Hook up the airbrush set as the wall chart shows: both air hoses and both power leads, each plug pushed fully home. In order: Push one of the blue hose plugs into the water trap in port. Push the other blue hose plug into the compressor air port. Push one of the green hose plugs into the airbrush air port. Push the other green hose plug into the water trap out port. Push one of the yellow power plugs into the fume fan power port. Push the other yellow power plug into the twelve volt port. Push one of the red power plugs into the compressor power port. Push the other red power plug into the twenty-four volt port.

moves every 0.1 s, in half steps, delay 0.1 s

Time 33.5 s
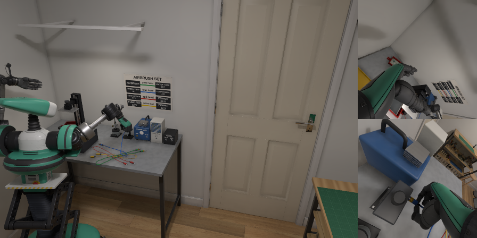C525 R395753727482598510595520477000t517535607i519557609m506543574r490540566l479539560e391674646 L250642708595516527531458415096t515512623i521394624m504394625r487393622l472396602e195707658

Rt501506496i502491495m500500497r500500497l500500497
Ri501492496l501500497
Rt500507497i501492496m500500497r500500497
Rt501509496i501491495m500500497r500500497l501501497
Rt500506497i501493497m500500497
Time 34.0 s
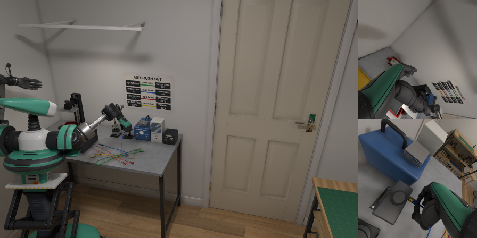C525 R395753726482598510595520477000t518536605i519555607m506543571r491540563l479539557e391674646 L250642708595516527531458415096t515512623i521394624m504394625r487393622l472396602e195707658

Rt501508497i502492496m500500497r500500497
Rt501510496i502490495m500500497r499500497l500500498
R500500504t502512494i503487493m500500497l500500498
R501498510t502514492i502485491m500500497r500501498l500500498
R501498514t502515491i503484489m500501498l500501498
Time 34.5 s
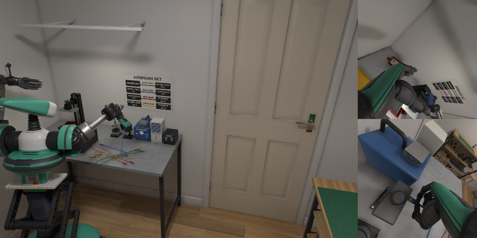C525 R395753726482598510595520477000t518537606i520555608m506543566r490540558l479540553e391675646 L251642708595516527531458415096t515512623i521394624m504394625r487393622l472396602e195707658

R502498516500500500500m500501498r500501499
R502500518r499501499
R502498520m500501499r499501499l500501499
R502498522
R502498524
